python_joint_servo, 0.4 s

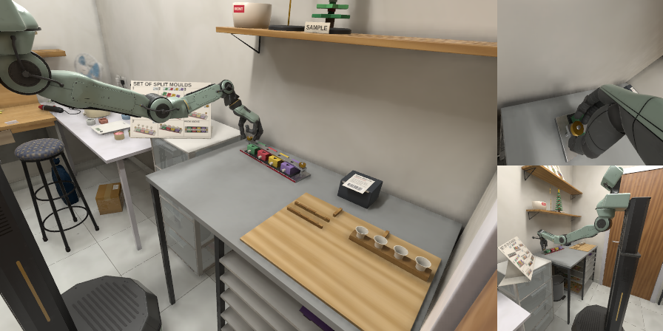R joints 11 60 42 -30 -79 53, 849 -235 74, -1 0 -100, 43 -90 0, 37, tips 19 28 149, 31 84 150, 8 84 150, -13 48 79. Torso joints 594. Base. Camera -188 -947 594, 72 50 -48, 58 -81 3
arm.servo_j([0.187, 1.039, 0.727, -0.517, -1.378, 0.933])
arm.gripper.move(0.037)
arm.move_thumb(0.019, 0.028, 0.149)
arm.move_index(0.031, 0.084, 0.150)
arm.move_middle(0.008, 0.084, 0.150)
arm.move_ring(-0.013, 0.048, 0.079)
torso.move(0.594)
base.move(0.000, 0.000, 0.000)

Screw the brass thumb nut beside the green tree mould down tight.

arm.servo_j([0.262, 0.926, 0.968, -0.239, -1.298, 0.390])
arm.move_thumb(0.020, 0.029, 0.149)
arm.move_index(0.031, 0.083, 0.150)
arm.move_middle(0.008, 0.085, 0.149)
arm.move_ring(-0.013, 0.049, 0.080)
